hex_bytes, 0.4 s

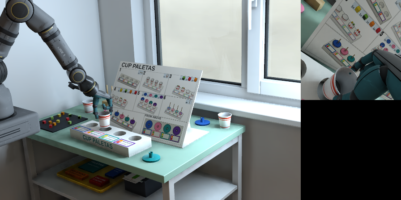R -213 539 1622, 0 100 0, 82 0 58, 32, tips 13 7 105, 13 67 105, 5 37 60. Base. Camera 640, -2 29 96, 100 6 0

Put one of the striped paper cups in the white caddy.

80080C88A800800800A7380080F7FF7FE7EF801800800800800800800
